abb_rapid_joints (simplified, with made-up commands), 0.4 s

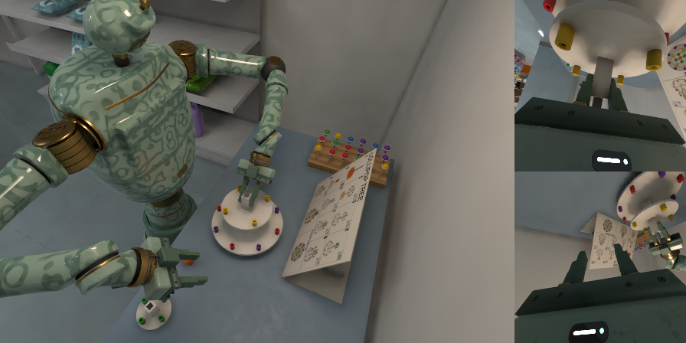R joints 105 90 -100 121 122 -57 -8, 435 -318 286, 47 53 -71, -75 66 1, 50. L joints 87 32 -103 107 108 -36 -17, 414 -31 167, -1 -73 -68, 100 1 -2, 26. Torso joints 399. Base. Camera 658 -499 892, -27 61 -74, 91 41 1
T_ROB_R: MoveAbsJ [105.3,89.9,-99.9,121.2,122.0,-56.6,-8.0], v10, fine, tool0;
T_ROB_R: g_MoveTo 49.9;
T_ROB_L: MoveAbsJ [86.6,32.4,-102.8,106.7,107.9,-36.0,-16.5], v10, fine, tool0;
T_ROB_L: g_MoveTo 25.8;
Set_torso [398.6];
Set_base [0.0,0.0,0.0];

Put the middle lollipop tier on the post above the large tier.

T_ROB_R: MoveAbsJ [105.3,89.8,-100.0,121.0,122.1,-56.6,-8.2], v10, fine, tool0;
T_ROB_L: MoveAbsJ [83.7,31.6,-102.9,104.6,106.7,-34.7,-18.6], v50, fine, tool0;
T_ROB_L: g_MoveTo 15.8;
Set_base [0.1,-0.1,0.0];
